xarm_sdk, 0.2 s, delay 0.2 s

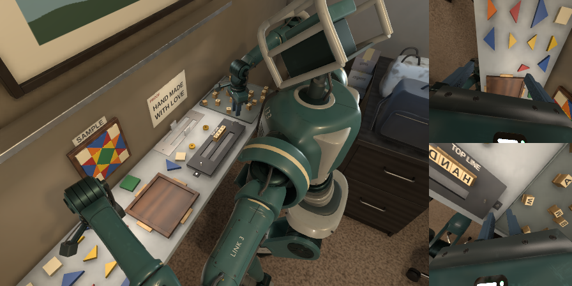R 342 -220 70, 1 0 -100, 77 -64 1, 26. L 335 484 164, 1 0 -100, 99 -16 1, 110. Base. Camera -19 585 802, 35 -59 -73, -87 -50 -1
right.set_servo_cartesian([341.9, -219.7, 70.1, 179.5, -0.2, 50.5])
right.set_gripper_position(201)
left.set_servo_cartesian([335.3, 484.1, 163.7, 179.5, -0.1, 80.8])
left.set_gripper_position(850)
base.move(0.0, 0.0, 0.0)

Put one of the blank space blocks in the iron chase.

right.set_servo_cartesian([327.8, -345.3, 63.9, 179.5, -0.2, 18.8])
left.set_servo_cartesian([335.2, 484.1, 164.2, 179.5, -0.2, 80.8])
base.move(-0.1, 0.1, 0.0)
